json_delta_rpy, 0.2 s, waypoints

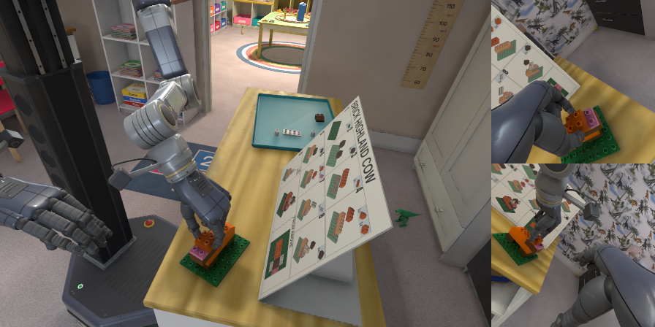R 344 -277 927, 43 8 -90, 85 30 44, 96, tips 15 -12 123, 21 106 124, 4 106 125, -13 107 122, -28 104 102. L 490 -129 862, 3 -3 -100, -100 2 -3, 14, tips 13 -28 124, 15 -68 125, 7 -45 63, -10 -43 56, -22 -42 51. Base. Camera 700 -406 1311, -35 71 -61, 88 48 6

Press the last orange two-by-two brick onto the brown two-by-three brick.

{"right": {"position": {"x": 1.1, "y": -0.3, "z": 0.0}, "rotation": {"roll": 0.1, "pitch": 0.4, "yaw": -0.2}, "index": {"index_x": 0.0, "index_y": -0.1, "index_z": 0.0}, "ring": {"ring_x": 0.0, "ring_y": -0.1, "ring_z": 0.0}}, "left": {"position": {"x": -0.3, "y": 0.9, "z": -3.8}, "rotation": {"roll": 0.4, "pitch": 0.6, "yaw": 0.0}, "grip": 0.15, "thumb": {"thumb_x": 0.0, "thumb_y": 2.0, "thumb_z": 0.0}, "index": {"index_x": 0.0, "index_y": -1.0, "index_z": 0.0}, "middle": {"middle_x": 0.0, "middle_y": 0.0, "middle_z": -0.1}, "ring": {"ring_x": -0.1, "ring_y": -0.2, "ring_z": 0.0}, "little": {"little_x": 0.3, "little_y": 0.0, "little_z": -0.1}}, "base": {"forward": -0.2, "left": 0.8, "turn_left": 0.0}}
